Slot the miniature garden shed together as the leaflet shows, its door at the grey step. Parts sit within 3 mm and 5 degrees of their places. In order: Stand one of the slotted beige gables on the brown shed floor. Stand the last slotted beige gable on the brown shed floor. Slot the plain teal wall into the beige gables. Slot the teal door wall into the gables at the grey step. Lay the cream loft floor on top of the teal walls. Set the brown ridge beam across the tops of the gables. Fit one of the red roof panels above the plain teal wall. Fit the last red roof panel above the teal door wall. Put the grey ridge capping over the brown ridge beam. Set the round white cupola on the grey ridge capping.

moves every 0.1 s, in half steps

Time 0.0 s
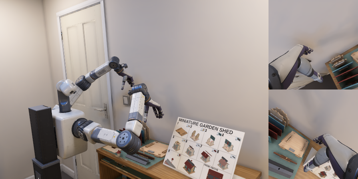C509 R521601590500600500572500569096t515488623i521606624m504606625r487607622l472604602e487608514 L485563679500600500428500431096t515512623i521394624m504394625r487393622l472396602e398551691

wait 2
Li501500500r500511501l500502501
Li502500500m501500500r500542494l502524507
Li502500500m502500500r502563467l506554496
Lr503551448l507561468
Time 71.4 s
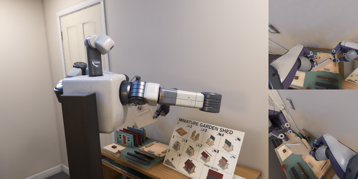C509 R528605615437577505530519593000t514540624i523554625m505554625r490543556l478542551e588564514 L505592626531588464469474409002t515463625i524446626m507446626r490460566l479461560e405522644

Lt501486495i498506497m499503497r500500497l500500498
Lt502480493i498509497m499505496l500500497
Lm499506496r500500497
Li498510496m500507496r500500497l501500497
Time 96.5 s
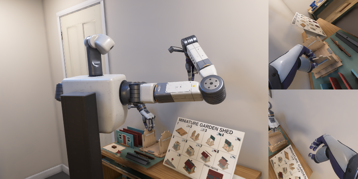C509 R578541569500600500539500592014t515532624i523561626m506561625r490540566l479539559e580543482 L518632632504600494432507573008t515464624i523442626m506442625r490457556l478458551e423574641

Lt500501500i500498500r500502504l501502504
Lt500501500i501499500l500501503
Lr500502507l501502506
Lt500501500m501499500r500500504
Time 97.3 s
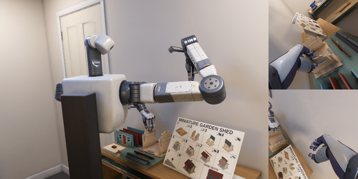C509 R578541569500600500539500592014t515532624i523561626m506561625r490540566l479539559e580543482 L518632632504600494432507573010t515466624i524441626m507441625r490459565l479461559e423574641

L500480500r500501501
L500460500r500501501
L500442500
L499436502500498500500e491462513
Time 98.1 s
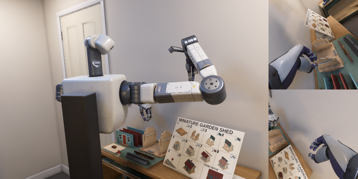C509 R578541569499600500539500592014t515532624i523561626m506561625r490540566l479539559e580544482 L514615637505600496415507552010t515466624i524441626m507440625r490460566l479461560e413564646

L457516550500428500500
L459522549500426502500
L459524549500426502500
L461522549500426500500
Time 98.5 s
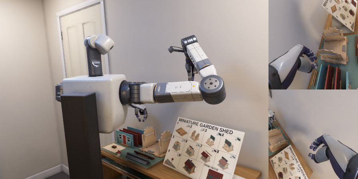C509 R578541569500600500539500592014t515532624i523561626m506561625r490540566l479539559e580544482 L506620648506600499400506504010t515466624i524441626m507440625r490460566l479461560e400559648

L459524549500424500500
L461524549500426500500
L460526547500428500500e476516496
L462530547500432502500
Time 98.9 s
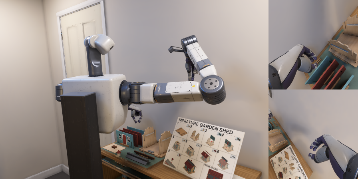C509 R578541569500600500539500592014t515532624i523561626m506561625r490540566l479539559e580544482 L498624657505600502410506456010t515466624i524441626m507440625r490460566l479461560e392560647

L469536541500440502500
L475544533500452500500
L484542520500468500500
L490538511500484502500
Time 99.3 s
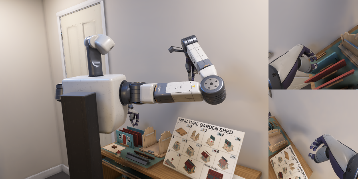C509 R578541569500600500539500592014t515532624i523561626m506561625r490540566l479539559e580544482 L493632663504600503427505432010t515466624i524441626m507440625r490460566l479461560e391567646

L499522502
L500510500502498500500
hold
L500500500500500500500
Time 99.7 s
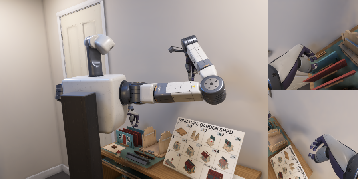C509 R578541569500600500539500592014t515532624i523561626m506561625r490540566l479539559e580544482 L493634663504600504428506431010t515466624i524441626m507440625r490460566l479461560e392569646

hold
hold
hold
hold
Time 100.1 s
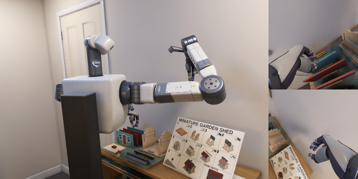C509 R578541569500600500539500592014t515532624i523561626m506561625r490540566l479539559e580544482 L493634663504600503428505431010t515466624i524441626m507440625r490460566l479461560e392569646

hold
L500518500t500502500i500499500m500499500
L502534500
L502540500i500499500
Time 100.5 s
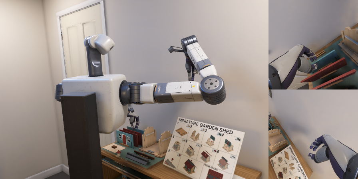C509 R578541569500600500539500592014t515532624i523561626m506561625r490540566l479539559e580544482 L493639663504600503427505431013t515467624i524440626m507440625r490460566l479461560e392571645

L502528500
L500516500
hold
hold
hold
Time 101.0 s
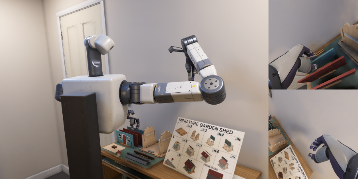C509 R578541569500600500539500592014t515532624i523561626m506561625r490540566l479539559e580544482 L494641663504600503427505431013t515468624i524440626m507440625r490460566l479461560e393573645

hold
hold
hold
Lt500494500i500506500m500505500
hold
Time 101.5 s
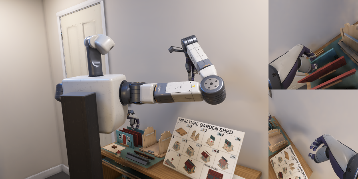C509 R578541569500600500539500592014t515532624i523561626m506561625r490540566l479539559e580544482 L494641663504600503427505431008t515465625i524442626m507442625r490460566l479461560e393573645

Li500506500m500505500
Lt500495500i500506500m500505500
Lt500500499i500502500m500505500
Lt501496498i499503498m499501499
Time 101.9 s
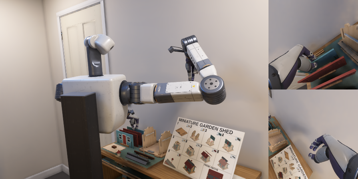C509 R578541569500600500539500592014t515532624i523561626m506561625r490540566l479539559e580544482 L494641663504600503427505431002t515464625i524447627m507447626r490460566l479461560e393573645

Lt501489496i498506497m499503498r500500498l500500498
Lt502482494i498507496m499504497r500500497l501500497
Lt502482494m500506497
Lt502484495i498508497r500500497l501499497
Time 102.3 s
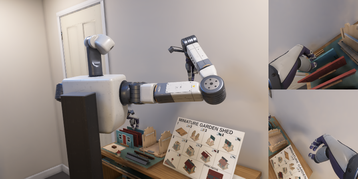C509 R578541569500600500539500592014t515532624i523561626m506561625r490540566l479539559e580544482 L494641663504600503428505431000t515461624i524446626m506446625r490460563l479461557e393573645

Li498509497r500500497
Ll500500498
Lr500500497l500500498
L500494500
L500472500i498509496r500499497l500499498e500478506
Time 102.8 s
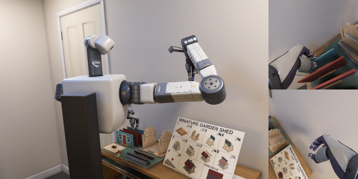C509 R578541569500600500539500592014t515532624i523561626m506561625r490540566l479539559e580544482 L494641663504600503428505431000t515461624i524446626m507446625r490460559l479460554e393573645

L500442500e494462510
L500406500e491444513
L503380497m499507496r499499499l500499498e493436512
L516368490e503434512
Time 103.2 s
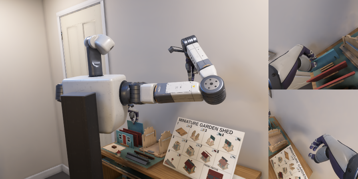C509 R578541569500600500539500592014t515532624i523561626m506561625r490540566l479539559e580544482 L494625663504600504428505431000t515461624i524447626m507445625r490459557l478459552e391563647

L533374475e523438511
L561396456r500498499e558444510
L585420437
L603450427
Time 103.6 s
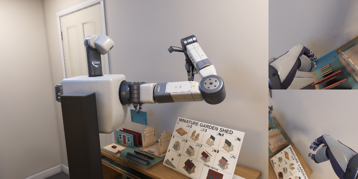C509 R578541569500600500539500592014t515532624i523561626m506561625r490540566l479539559e580544482 L504604655504600503427505431000t515461624i524447626m507445625r490457556l478459551e401552648

L612468420
L612484419e623494482
Re500502502 L612492419e623492471
L603506425e617500465
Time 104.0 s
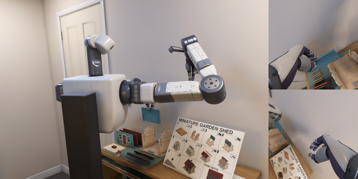C509 R578541569500600500539500592014t515532624i523561626m506561625r490540566l479539559e580543482 L526599639504600503427505431000t515461624i524447626m507445625r490457556l478459551e425551645

L592520432e600508463
Re500500502 L568536450
L544550468
L519548487e517536487
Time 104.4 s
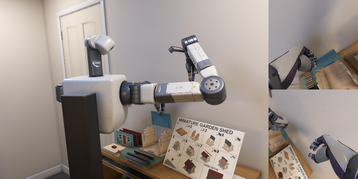C509 R579541569500600500539500592014t515532624i523561626m506561625r490540566l479539559e580544483 L540606628503600503427505431000t515461624i524447626m507445625r490457556l478459551e441553638

L505538495e506542492
L498520500
hold
hold
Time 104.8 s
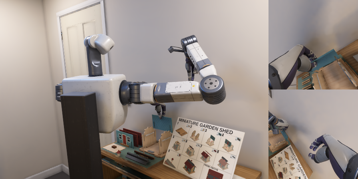C509 R578541569500600500539500592014t515532624i523561626m506561625r490540566l479539559e580544482 L541611628504600503428505431000t515461624i524447626m507445625r490457556l478459551e442559637

hold
hold
L500506500500496502500
L500514500501490504500
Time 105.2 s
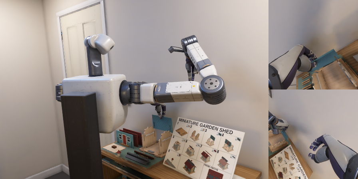C509 R578541569500600500539500592014t515532624i523561626m506561625r490540566l479539559e580544482 L541611627503600504428505431000t515461624i524447626m507445625r490457556l478459551e442559637

L502524500501490504500e514524488
L502534500e504540491
L500546500e500544492
L500552500e498538492
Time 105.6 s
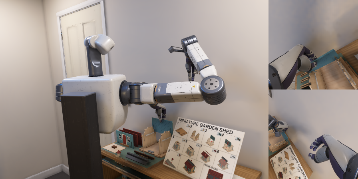C509 R578541569500600500539500592014t515532624i523561626m506561625r490540566l479539559e580544483 L541618627501600504431504428000t515461624i524447626m507445625r490457556l478459551e443565635

L500546500e501536489
L500536500e498532492
L500518500e500522494
hold
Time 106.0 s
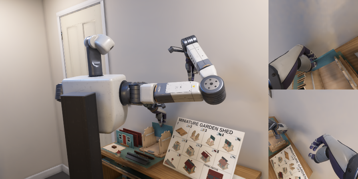C509 R578541569500600500539500592014t515532624i523561626m506561625r490540566l479539559e580544483 L541625627501600504431504428000t515461624i524447626m507445625r490457556l478459551e443571633

hold
hold
hold
L500502500
L500506500500500502500
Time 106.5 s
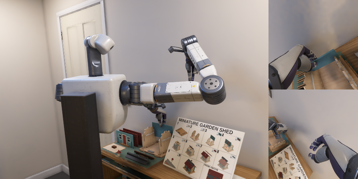C509 R578541569500600500539500592014t515532624i523561626m506561625r490540566l479539559e580544482 L541625628502600504431504428000t515461624i524447626m507445625r490457556l478459551e443571633

L500508500
L501508498
L500510498
L500510500
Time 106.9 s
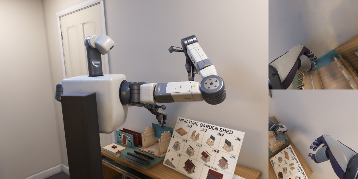C509 R578541569500600500539500592014t515532624i523561626m506561625r490540566l479539559e580544482 L541627627501600504431504428000t515461624i524447626m507445625r490457556l478459551e444572633

L500508500
hold
hold
hold
L500516500e497520495
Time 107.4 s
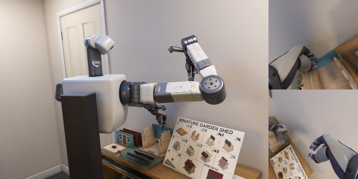C509 R578541569500600500539500592014t515532624i523561626m506561625r490540566l479539559e580544482 L541628627501600504431504428000t515461624i524447626m507445625r490457556l478459551e444573632

L500534500e495540487
L498548500
L500544502
L500538500
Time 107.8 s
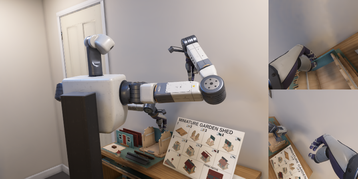C509 R578541569500600500539500592014t515532624i523561626m506561625r490540566l479539559e580544482 L541636627500600504431503428000t515461624i524447626m507445625r490457556l478459551e443580630

L500526500
L500514500
hold
hold
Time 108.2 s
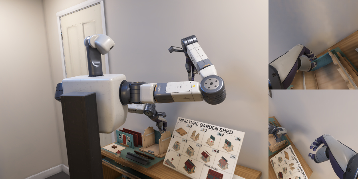C509 R578541569500600500539500592014t515532624i523561626m506561625r490540566l479539559e580544482 L541639627501600504431504428000t515461624i524447626m507445625r490457556l478459551e443582629

hold
L500500500t501492497i499504498m500504498
L500502500t500499500i500501500m500501500
Lt500502500i500498500m500498500
L500500500t500504500i500496500m500496500
Lt500505500i501492500m500494500r500501502l500501501
Li499494500r500503504l501502505
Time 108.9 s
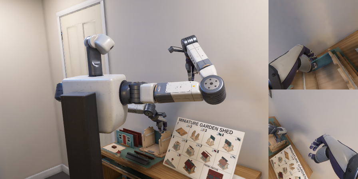C509 R578541569500600500539500592014t515532624i523561626m506561625r490540566l479539559e580544482 L541639627501600504431504428009t515465625i525442626m507441625r490457556l478459551e443582629

L500498500i499497500m500498500r500501505
Lr500501503
Lr500500502l500500502
L500484500r500500502l500500502
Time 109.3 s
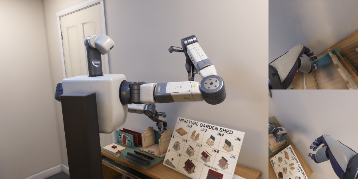C509 R578541569500600500539500592014t515532624i523561626m506561625r490540566l479539559e580544482 L541639627501600504431504428014t515467625i524439626m507439625r490459561l479461556e443582629

L500456500r500500502
L483426504r500500502l500500502
L453408510r500500502e457456542
L414422519500502498500r500500502l500500502e421462555
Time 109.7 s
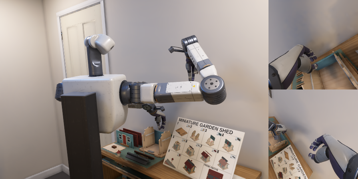C509 R578541569499600500539500592014t515532624i523561626m506561625r490540566l479539559e580544482 L537627628501600505431504428014t515468625i524439626m507439625r490459564l478461558e439576634

L383454527500504498500e388478555
L361486531r500501501l501500501e363496547
L354500532498504500500r500501501e352498535
L353508531498504499500e344500520
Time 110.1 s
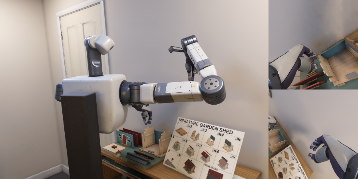C509 R578541569500600500539500592014t515532624i523561626m506561625r490540566l479539559e580544482 L513621634502600505429505429014t515468625i524439626m507439625r490460565l479461559e415574643

L353510531e341496507
L359514529500504500500e346492493
L367520529500504500500e353490481
L389532526e376496473
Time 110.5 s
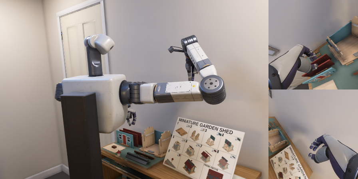C509 R578541569499600500539500592014t515532624i523561626m506561625r490540566l479539559e580544482 L485623641504600505428506431014t515468625i524439626m507439625r490460566l479461559e384572643

L418548518498502500500e411504473
L453552510
L481546505
L496530501
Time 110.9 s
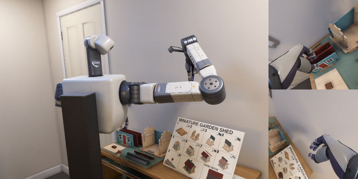C509 R578541569500600500539500592014t515532624i523561626m506561625r490540566l479539559e580544483 L473632644504600504427505432014t515468625i524439626m507439625r490460566l479461559e371574639

hold
L500504500
hold
hold
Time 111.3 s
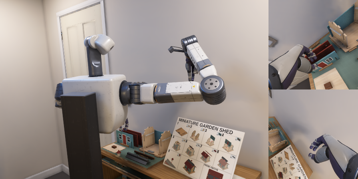C509 R578541569500600500539500592014t515532624i523561626m506561625r490540566l479539559e580544483 L473634644504600504427505432014t515468625i524439626m507439625r490460566l479461559e371575639

L500518502
L500534502
L500538500
L500526500
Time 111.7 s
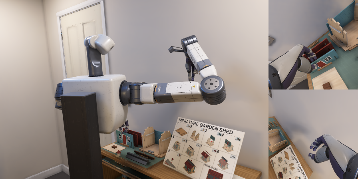C509 R578541569500600500539500592014t515532624i523561626m506561625r490540566l479539559e580544483 L473639644503600504427505432014t515468625i524439626m507439625r490460566l479461559e372578638

L500514500
hold
hold
hold
L500500500t500494500i500506500m499505500
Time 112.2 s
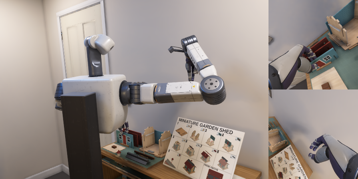C509 R578541569500600500539500592014t515532624i523561626m506561625r490540566l479539559e580544483 L473641644504600504427505432013t515467625i524439626m507439625r490460566l479461559e372579638

hold
Lt500494500i500506500m500505500
Lt500494500i500506500m500505500
Lt500499500i500501500m500505500
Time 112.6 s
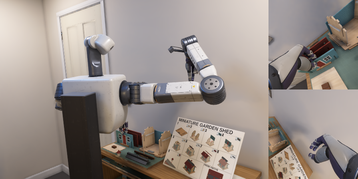C509 R578541569500600500539500592014t515532624i523561626m506561625r490540566l479539559e580544483 L473641644504600504427505432002t514462626i525445627m506445626r490460566l479461559e372579638

Lt501495498i499503498m500501499
Lt501488496i498505498m500503498r500500499l500500499
Lt502482493i498508497m499505496r500500497l500500497
Lt502481493i498509497m499507496l501500497
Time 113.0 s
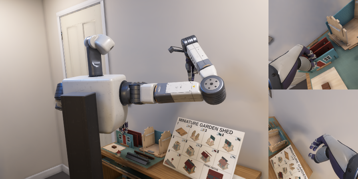C509 R578541569500600500539500592014t515532624i523561626m506561625r490540566l479539559e580544483 L473641644504600504427505432000t515460625i524445626m506445625r490460564l479461558e372579638

L500496500r500500497
L500472500t502483494m500508496r500500497l501499498
L503440497l500500498e501468512
L521406486r500500497l500500498e520458522
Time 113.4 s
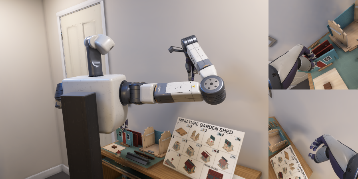C509 R578541569500600500539500592014t515532624i523561626m506561625r490540566l479539559e580544483 L473636644504600504427505432000t515460625i524446626m507445625r490460561l479460555e372576638

L540390471l500500498e543454531
L565390455500500500500r500499497l500499498e575464535
L581402443e601470534
L591410436e621472530
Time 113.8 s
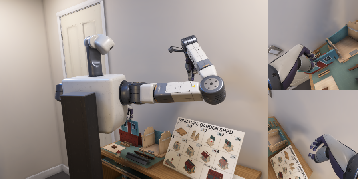C509 R578541569500600500539500592014t515532624i523561626m506561625r490540566l479539559e580544482 L486613634504600504427505432000t515460625i524446626m507445625r490459558l479460553e385569644

L593414434r499499499l500499498e631468521
L595414433e637464511
L594418431e636460501
L600426430r500499499e636458491
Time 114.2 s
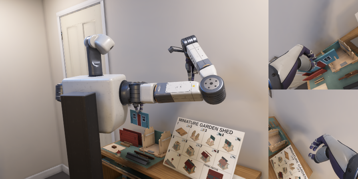C509 R578541569500600500539500592014t515532624i523561626m506561625r490540566l479539559e580544482 L505596621504600504427505432000t515460625i524446626m507445625r490458557l478459551e411562647

L599446428e632466477
L586500439e604496472
L563554455e569526472
L533584475e531542482
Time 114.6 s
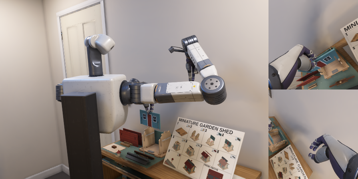C509 R579541569500600500539500592014t515532624i523561626m506561625r490540566l479539559e580544482 L519597610503600504427505432000t515460625i524446626m507445625r490458556l478459551e433560641

L512580491
L500562500
L499542502
L500520500
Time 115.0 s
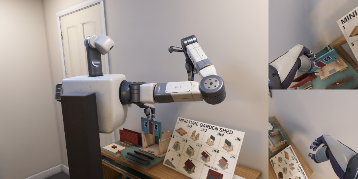C509 R578541569500600500539500592014t515532624i523561626m506561625r490540566l479539559e580544482 L521610609504600504427505432000t515460625i524446626m507445625r490458556l478459551e433567640

L500508500
hold
hold
hold
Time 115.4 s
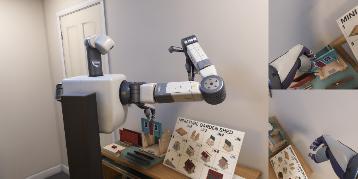C509 R578541569500600500539500592014t515532624i523561626m506561625r490540566l479539559e580544482 L521611609504600504427505432000t515460625i524446626m507445625r490458556l478459551e433568640

L498508500498498499500
L500518500495494497500
L500530500
L500536502498498499500
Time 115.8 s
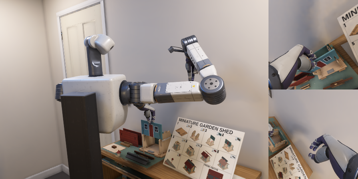C509 R578541569500600500539500592014t515532624i523561626m506561625r490540566l479539559e580544482 L521615609505600502429505430000t515460625i524446626m507445625r490458556l478459551e432570639

L500544500
L500550500
L500544500e497518495
L500530500e498508499
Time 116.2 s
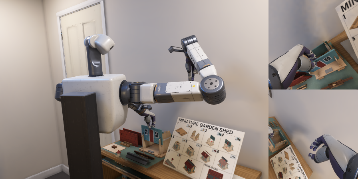C509 R578541569500600500539500592014t515532624i523561626m506561625r490540566l479539559e580544482 L521623609505600501429504430000t515460625i524446626m507445625r490458556l478459551e431575638

L500516500
hold
hold
hold
L500502500
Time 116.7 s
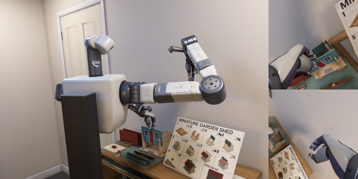C509 R578541569500600500539500592014t515532624i523561626m506561625r490540566l479539559e580544482 L521625609505600501429504430000t515460625i524446626m507445625r490458556l478459551e431575638

L500506500
L500508500500500498500
L500510500
L500510500
